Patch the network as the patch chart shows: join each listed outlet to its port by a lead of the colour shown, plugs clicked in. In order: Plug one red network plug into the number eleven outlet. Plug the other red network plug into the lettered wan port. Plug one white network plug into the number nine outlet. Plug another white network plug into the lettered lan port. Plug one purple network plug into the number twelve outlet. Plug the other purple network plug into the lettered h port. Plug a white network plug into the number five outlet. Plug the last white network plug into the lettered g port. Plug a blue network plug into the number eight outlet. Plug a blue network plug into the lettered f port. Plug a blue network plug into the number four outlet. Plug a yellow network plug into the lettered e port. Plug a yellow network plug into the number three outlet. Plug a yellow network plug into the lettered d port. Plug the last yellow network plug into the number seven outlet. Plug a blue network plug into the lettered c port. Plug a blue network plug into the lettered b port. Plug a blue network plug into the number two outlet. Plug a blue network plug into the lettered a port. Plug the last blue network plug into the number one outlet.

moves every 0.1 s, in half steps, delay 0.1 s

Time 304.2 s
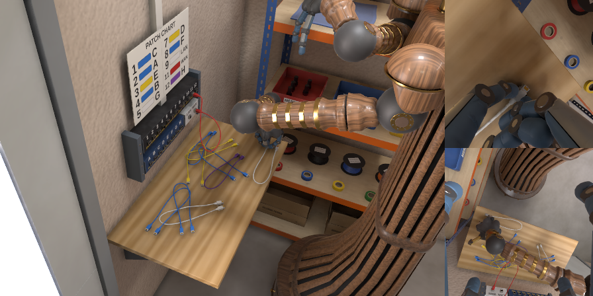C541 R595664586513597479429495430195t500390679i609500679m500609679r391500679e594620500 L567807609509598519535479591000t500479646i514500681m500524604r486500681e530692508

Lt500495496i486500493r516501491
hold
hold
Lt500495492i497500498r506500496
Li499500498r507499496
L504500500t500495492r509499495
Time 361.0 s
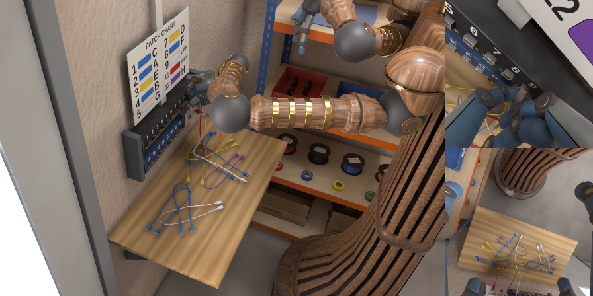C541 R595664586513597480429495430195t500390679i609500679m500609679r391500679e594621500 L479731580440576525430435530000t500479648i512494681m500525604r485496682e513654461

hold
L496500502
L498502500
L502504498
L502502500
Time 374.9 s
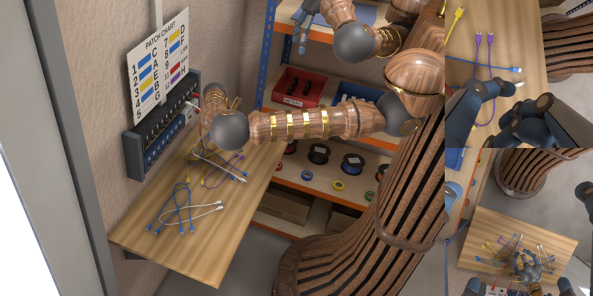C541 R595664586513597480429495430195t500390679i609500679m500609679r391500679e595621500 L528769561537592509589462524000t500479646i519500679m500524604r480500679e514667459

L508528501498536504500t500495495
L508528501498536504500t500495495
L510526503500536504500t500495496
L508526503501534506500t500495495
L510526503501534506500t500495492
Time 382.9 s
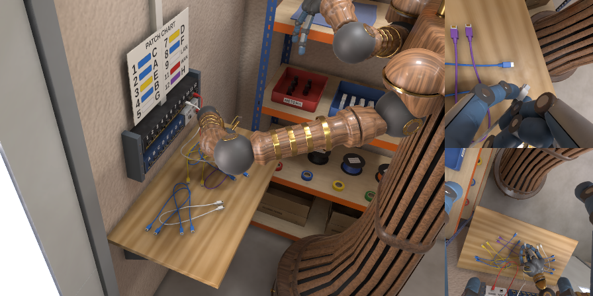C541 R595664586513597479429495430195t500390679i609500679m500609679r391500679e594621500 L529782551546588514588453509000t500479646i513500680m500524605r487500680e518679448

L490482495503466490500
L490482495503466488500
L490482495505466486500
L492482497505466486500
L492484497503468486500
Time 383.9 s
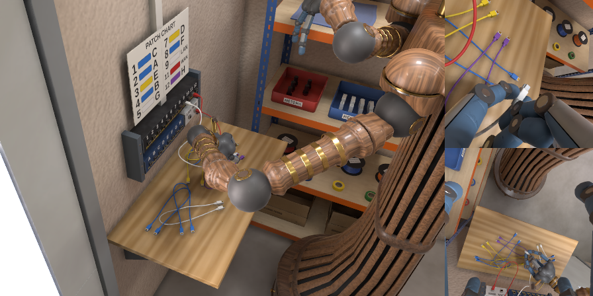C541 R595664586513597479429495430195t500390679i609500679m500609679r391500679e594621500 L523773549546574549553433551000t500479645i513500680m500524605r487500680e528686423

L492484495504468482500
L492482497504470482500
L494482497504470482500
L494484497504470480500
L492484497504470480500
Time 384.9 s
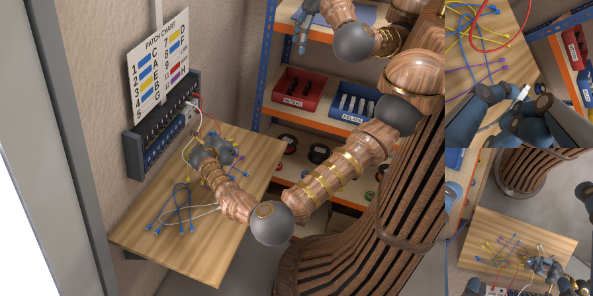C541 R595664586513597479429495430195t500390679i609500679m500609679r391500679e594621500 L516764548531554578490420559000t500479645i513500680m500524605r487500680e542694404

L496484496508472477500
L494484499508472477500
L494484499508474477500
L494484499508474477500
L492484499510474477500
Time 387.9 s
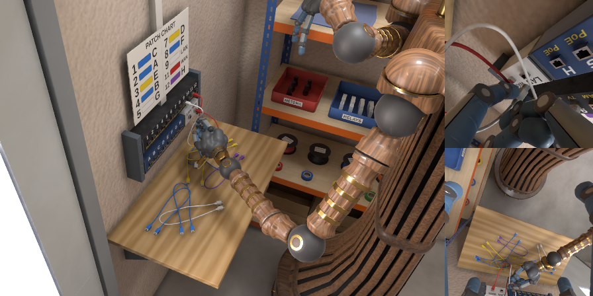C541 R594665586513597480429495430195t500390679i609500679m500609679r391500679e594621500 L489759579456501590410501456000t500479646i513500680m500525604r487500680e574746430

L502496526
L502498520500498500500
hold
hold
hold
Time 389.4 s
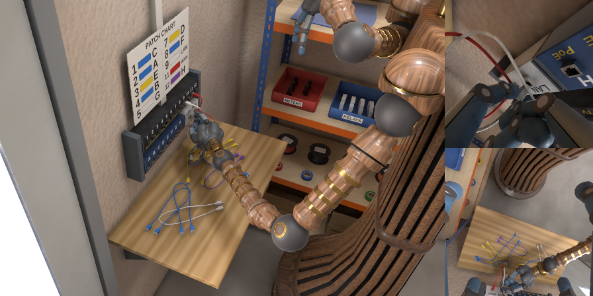C541 R594664586513597480429495430195t500390679i609500679m500609679r391500679e594621500 L486759588461506592408499461000t500479646i513500680m500524605r487500680e562740433

hold
hold
L502498500494502503500
L500498500488506503500
L500496500484510501500
L502494502482512504500
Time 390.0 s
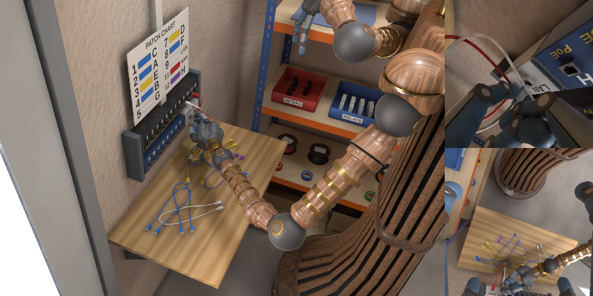C541 R595664586513597479429495430195t500390679i609500679m500609679r391500679e594621500 L486759588462508592408497462000t500479646i513500680m500525604r487500680e558735431

L502494502484510503500
L500496502488506501500
L502498502492502501500
L502498502
hold
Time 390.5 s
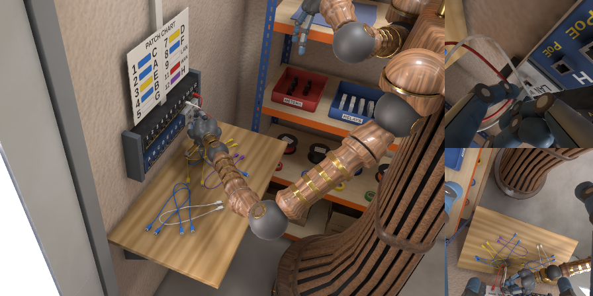C541 R594664586513597480429495430195t500390679i609500679m500609679r391500679e594621500 L485759588469520593405491470000t500479645i513500680m500524605r487500680e543719428

hold
hold
L500496504497502490500
L500494504496500482500
L498494504496500482500
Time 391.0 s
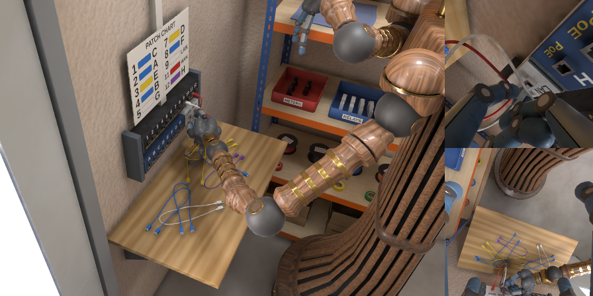C541 R595664586513597480429495430195t500390679i609500679m500609679r391500679e594621500 L485759588470522593405495471000t500479646i513500680m500525604r487500679e541717428

L498494504497500486500
L500494502497500492500
L500496502
hold
L500496502
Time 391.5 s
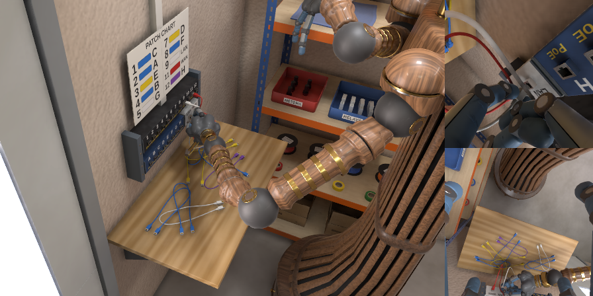C541 R595664586513597480429495430195t500390679i609500679m500609679r391500679e594621500 L485758589472526592405503470000t500479645i513500680m500524605r487500679e536709429

L500496502500500502500
L500496502500500504500
L502498504501500506500
L503500506501502510500
L500502504503508510500
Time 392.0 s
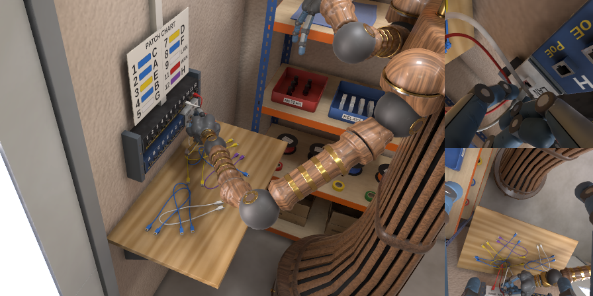C541 R595664586513597480429495430195t500390679i609500679m500609679r391500679e594621500 L485758589472525593404500471000t500479646i513500680m500525604r487500679e536710429

L498502500503514510500
L498502498503514510500
L496504498503514510500
L496502500501512508500
L496500500500508504500
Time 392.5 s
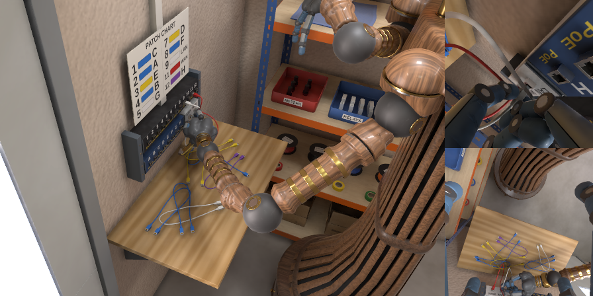C541 R595664586513597480429495430195t500390679i609500679m500609679r391500679e594621500 L484759589480520596402493481000t500479645i513500680m500524605r487499679e539715430

L496498500500506502500
L496498500500504500500
L494498503500502500500
L492498503500502500500
hold
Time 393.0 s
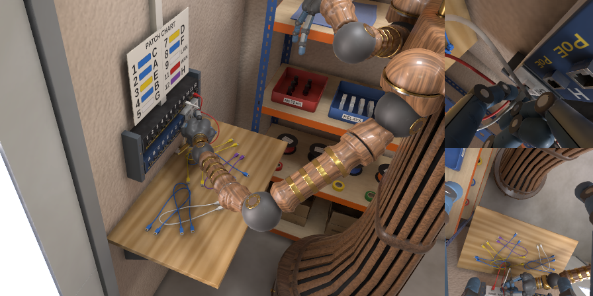C541 R595664586513597480429495430195t500390679i609500679m500609679r391500679e594621500 L484759589486520597401491487000t500479646i513498679m500525604r487497679e539714431

L494498503
hold
L496498502
hold
L498498502
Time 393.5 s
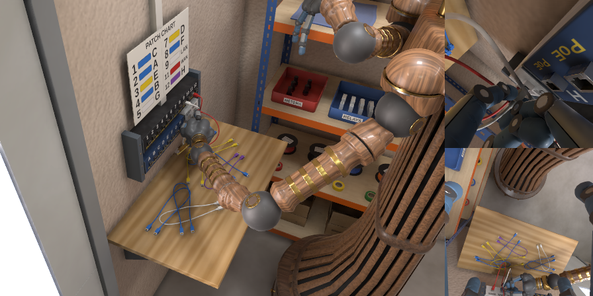C541 R595664586513597480429495430195t500390679i609500679m500609679r391500679e594621500 L483759588486520597401491488000t500479645i513497680m500524605r487496679e538714431

L500498502
L502498500
L504498500
L506498499
hold
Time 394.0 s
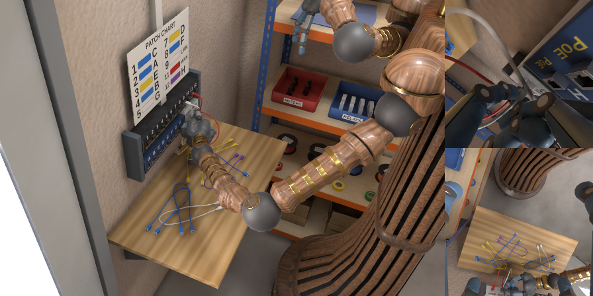C541 R594664586513597479429495430195t500390679i609500679m500609679r391500679e594621500 L484759588486520597401491488000t500479646i513499680m500525604r487498679e539714431

hold
hold
hold
hold
L506498501500498500500
L508498499502496500500
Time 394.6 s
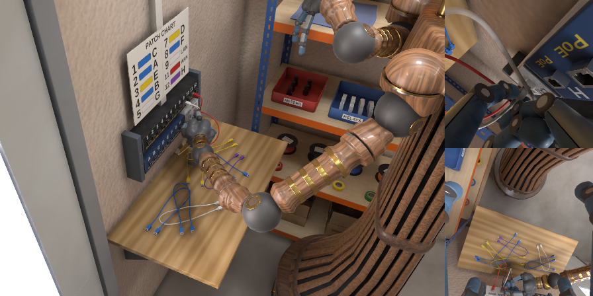C541 R595664586513597480429495430195t500390679i609500679m500609679r391500679e594621500 L484759588486520597401491487000t500479645i513500680m500524605r487499679e539714430

L508498501506490495500
L508498503507484493500
L508498503509480493500
L508500501511480491500
L508500503511480491500
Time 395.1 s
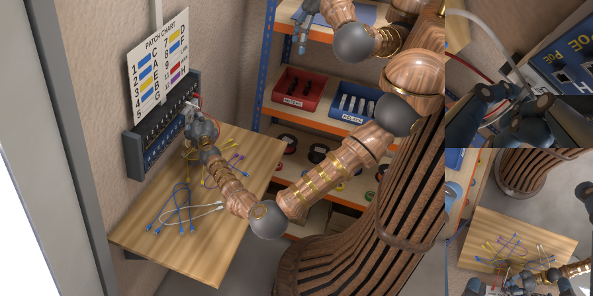C541 R595664586513597479429495430195t500390679i609500679m500609679r391500679e594621500 L485759588477516596403495478000t500479646i513501680m500524604r487500679e546723429

L506500503511478493500
L508500505511478493500
L506500503509480491500
L504498504507486493500
L502498502506492497500
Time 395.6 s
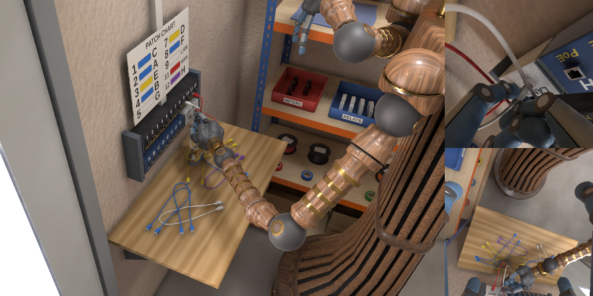C541 R595664586513597479429495430195t500390679i609500679m500609679r391500679e594621500 L486759588458508591410508458000t500479646i513501680m500524605r487500679e561738432

L502500502502496500500
hold
hold
hold
L502496502499502490500
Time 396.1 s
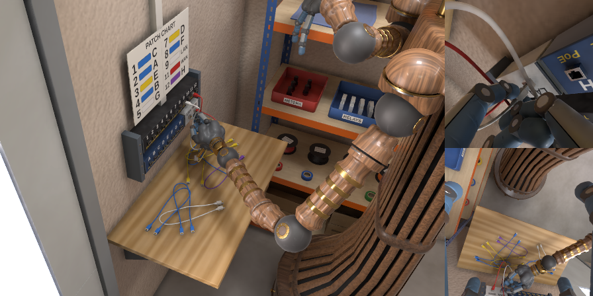C541 R594664586513597480429495430195t500390679i609500679m500609679r391500679e594621500 L485759588455507589412510454000t500479646i513501680m500524604r487500679e565742434

L502494500496502482500
L500492500496502482500
L500494502497500486500
L500496504497500492500
hold
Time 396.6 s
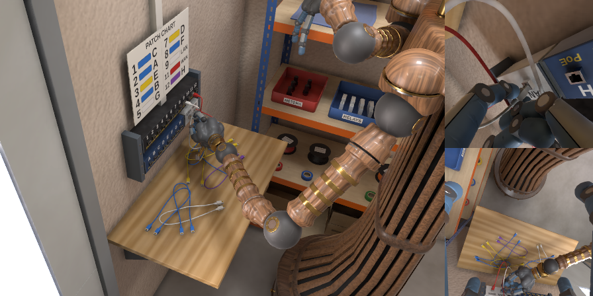C541 R594664586513597480429495430195t500390679i609500679m500609679r391500679e594621500 L485758588457514589413521455000t500479646i513501680m500525604r487500679e556733431

L500496502
L500496502
L500496502500500502500
L502496504500500504500
L505500506501500506500
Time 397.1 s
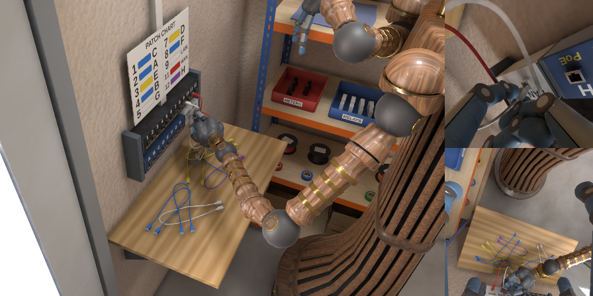C541 R595664586513597479429495430195t500390679i609500679m500609679r391500679e594621500 L485758589457514589413520455000t500479646i513501680m500524605r487500679e554732431

L505502506501502508500
L502502502503510510500
L498502498503518512500
L496502496503520510500
L496502496503520508500
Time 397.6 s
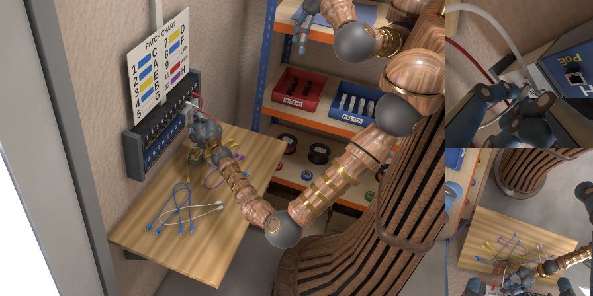C541 R595664586513597480429495430195t500390679i609500679m500609679r391500679e594621500 L485758589462510592409514461000t500479646i513501680m500525604r487500679e556734432

L496502498501516506500
L496500500500510504500
L496498500500508502500
L494498503500506500500
L492498503500504500500
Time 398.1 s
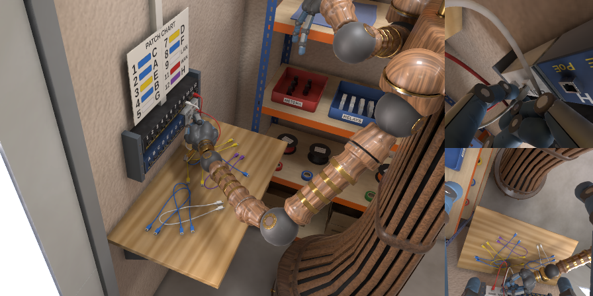C541 R595664586513597480429495430195t500390679i609500679m500609679r391500679e594621500 L484759588474507596404510474000t500479645i513500680m500524605r487499679e553732432

L492498503500504500500
hold
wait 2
L494498503
hold
L492500505
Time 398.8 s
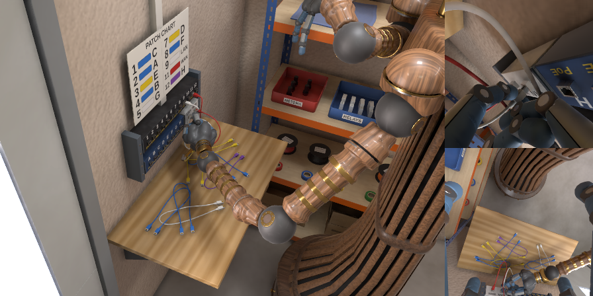C541 R595664586513597480429495430195t500390679i609500679m500609679r391500679e594621500 L483759588478506597403510477000t500479646i513497679m500525604r488496679e551730433

hold
L492498505
hold
hold
hold
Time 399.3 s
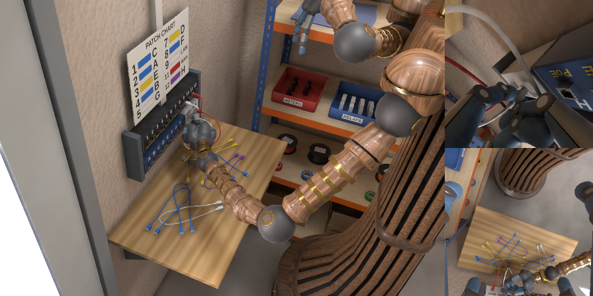C541 R595664586513597480429495430195t500390679i609500679m500609679r391500679e594621500 L483759588478506597403510477000t500479645i513496679m500524605r488495679e551730433

hold
L496498502
L498498502
L504498500
L508498499
L508498499
L506498499
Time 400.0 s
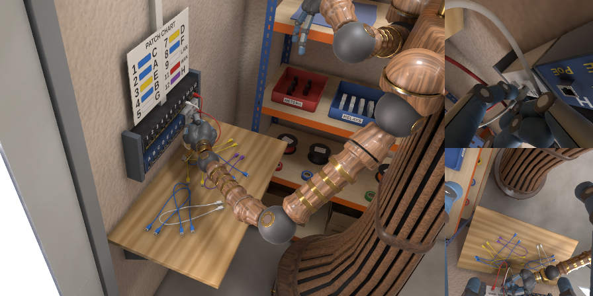C541 R594664586513597479429495430195t500390679i609500679m500609679r391500679e594621500 L484759588477506597403510477000t500479646i513499680m500524605r488498679e552730432

hold
L504498502
hold
hold
L504498502
hold
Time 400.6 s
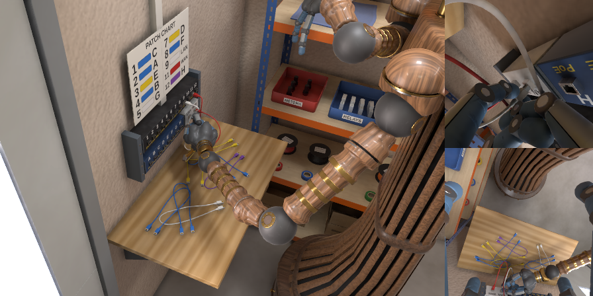C541 R595664586513597480429495430195t500390679i609500679m500609679r391500679e594621500 L484759588477506597403510477000t500479646i513501680m500525604r488499679e552731432

L504498504
hold
L502498504
L500498504
L498498502
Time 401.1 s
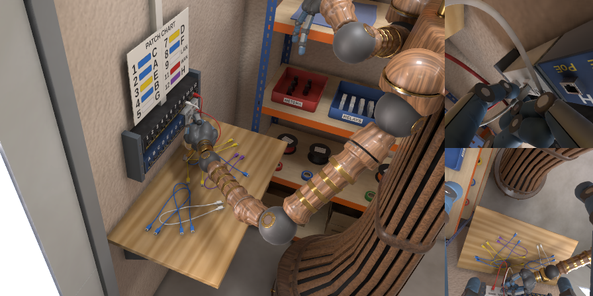C541 R595664586513597480429495430195t500390679i609500679m500609679r391500679e594621500 L484759588477506597403510477000t500479646i513501680m500524605r488500679e552731432

hold
L498500502
hold
hold
L500498502
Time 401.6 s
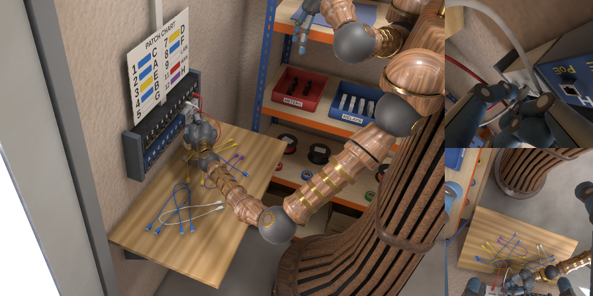C541 R595664586513597480429495430195t500390679i609500679m500609679r391500679e594621500 L484759588477506597403510477000t500479646i513500680m500524605r488498679e552731432

hold
hold
L498498502
L496500502
L494500503
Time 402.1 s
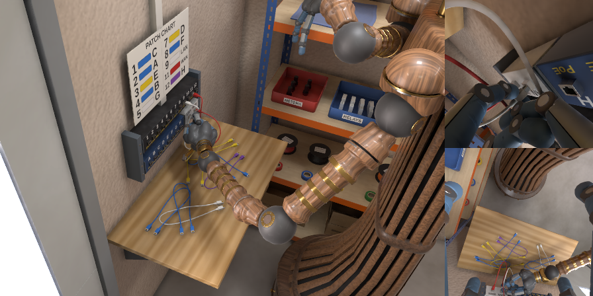C541 R595664586513597480429495430195t500390679i609500679m500609679r391500679e594621500 L484759588477506597403510477000t500479646i513500680m500525604r488498679e552730433

hold
hold
L496500502
hold
L496498502
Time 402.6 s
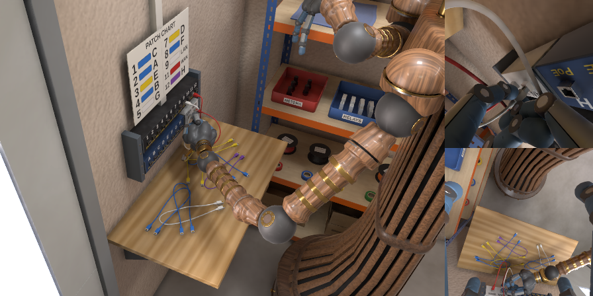C541 R595664586513597480429495430195t500390679i609500679m500609679r391500679e594621500 L483759588478506597403510477000t500479646i513498680m500524605r488497679e551730433

hold
hold
hold
L496500502
L494500503
L492500505
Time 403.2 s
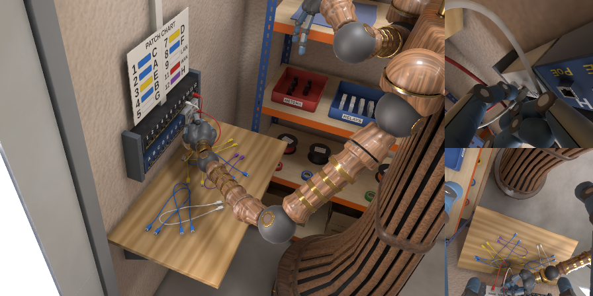C541 R595664586513597480429495430195t500390679i609500679m500609679r391500679e594621500 L483759588478506597403510477000t500479646i513498679m500525604r488497679e551730433

L490498505
L488498505
L488500505
L488500505
hold
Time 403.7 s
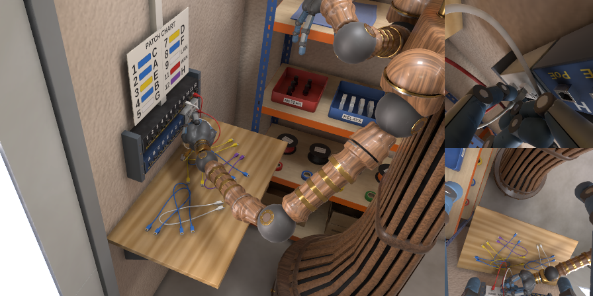C541 R595664586513597480429495430195t500390679i609500679m500609679r391500679e594621500 L482759588478506597403510477000t500479645i513496679m500524605r488495679e551730434

Li490508496r509511497
Lt500495495i488512495r510512497
Li488512495r510512497
Lt500494493i486509492r513512493
Lt500494494i483505490r517510490
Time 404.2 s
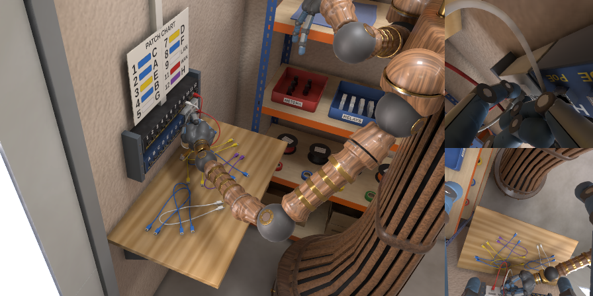C541 R595664586513597480429495430195t500390679i609500679m500609679r391500679e594621500 L482759589478506597403510477000t500479647i512503680m500525604r487500681e551730434

Lt500495495i483501490
hold
hold
hold
Lt500495492i508500501r492500501
Lt500495493
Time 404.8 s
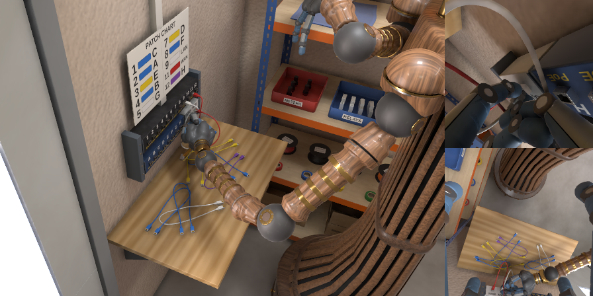C541 R595664586513597480429495430195t500390679i609500679m500609679r391500679e594621500 L482759589478506597403510477000t500479648i512505680m500524605r487502681e551730434

hold
L496498502t500493489i508501501r494500501
Lt500492488i503500500r499500500
Lt500490485i500499500r501500500
Lt500488482i498499500r502500500
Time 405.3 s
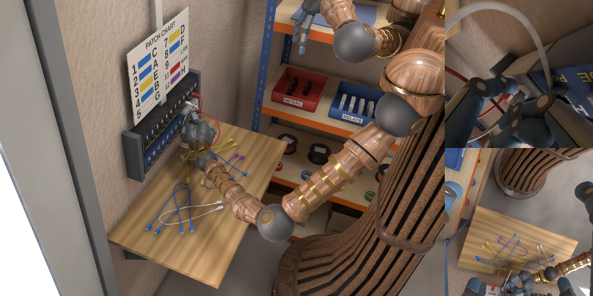C541 R595664586513597480429495430195t500390679i609500679m500609679r391500679e594621500 L481759589476507597403510476000t500478646i522505681m500524604r479502682e551730434

Lt500493489i499499500m500501506r502500499
Lt500495492i500499499m500502505r502501498
Lt500496493m500502505
Lt500495491r499501499
Lt500494490m500501506r498500501
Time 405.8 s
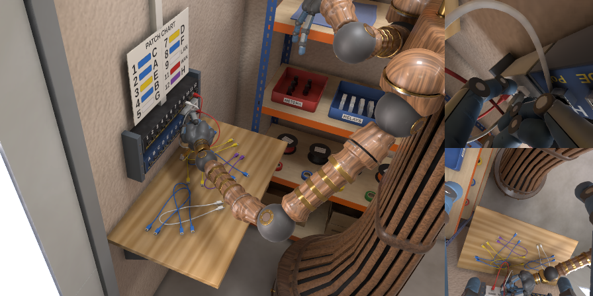C541 R595664586513597480429495430195t500390679i609500679m500609679r391500679e594621500 L481759589476506597403510476000t500478644i520503680m500524604r483501680e551730434

Lt500492487m500501506
L500500500500500504500t500491485
L502500498501500506500t500489483
L506500497503500510500
L510498497505498514500t500494494i501498500r498500499
L514498495505502512500t500496498r498499499
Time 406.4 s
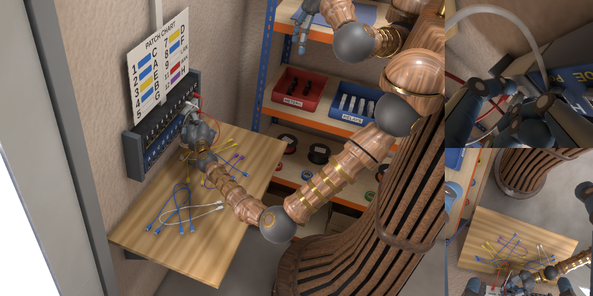C541 R594664586513597479429495430195t500390679i609500679m500609679r391500679e594621500 L481759588475504597403506475000t500477643i521503680m500524603r481501681e554733435

L515498493503506508500t500497499i501498499r497499499
L518498494500510504500t500496497
L516498499500512502500t500495496i501499499
L512498501500510500500t500495494m500501507
L510498505t500495493m500501506r499500500
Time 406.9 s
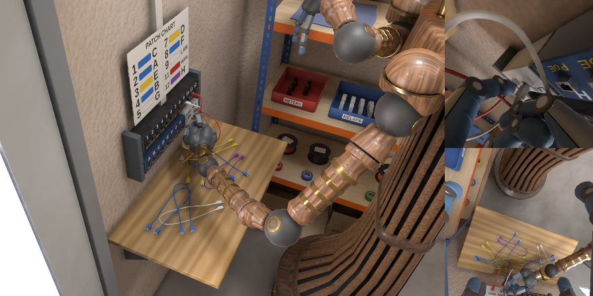C541 R595664586513597480429495430195t500390679i609500679m500609679r391500679e594621500 L485759587481500598402500481000t500479649i521501679m500524604r479500679e556735434

L507498505500502500500
hold
Lt500495495
hold
hold
